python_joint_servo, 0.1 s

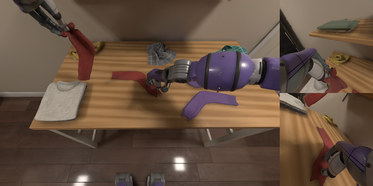R joints 100 42 -106 102 44 -35 44, 509 -68 816, 2 1 -100, 76 65 3, 26, tips 15 26 124, 21 67 125, 4 68 125, -12 68 122. L joints 128 58 -88 118 61 -97 117, 535 245 1113, 28 -20 -94, -58 -81 0, 0, tips 13 -37 124, 22 -49 125, 2 -47 125, -12 -47 122. Torso joints 438. Base. Head 0 57. Camera 153 0 1307, 54 0 -84, 0 -100 0
right.servo_j([1.746, 0.725, -1.856, 1.787, 0.762, -0.610, 0.771])
right.gripper.move(0.026)
right.move_thumb(0.015, 0.026, 0.124)
right.move_index(0.021, 0.067, 0.125)
right.move_middle(0.004, 0.068, 0.125)
right.move_ring(-0.012, 0.068, 0.122)
left.servo_j([2.239, 1.016, -1.542, 2.068, 1.057, -1.688, 2.041])
left.gripper.move(0.000)
left.move_thumb(0.013, -0.037, 0.124)
left.move_index(0.022, -0.049, 0.125)
left.move_middle(0.002, -0.047, 0.125)
left.move_ring(-0.012, -0.047, 0.122)
torso.move(0.438)
base.move(0.000, 0.000, 0.000)
head.move(-0.001, 0.999)

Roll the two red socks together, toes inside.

right.servo_j([1.721, 0.784, -1.845, 1.857, 0.713, -0.635, 0.806])
right.gripper.move(0.028)
right.move_thumb(0.015, 0.024, 0.125)
left.servo_j([2.239, 1.015, -1.543, 2.067, 1.057, -1.689, 2.041])
left.move_thumb(0.020, -0.073, 0.106)
left.move_index(0.018, -0.027, 0.114)
left.move_middle(0.006, -0.037, 0.119)
left.move_ring(-0.012, -0.048, 0.122)
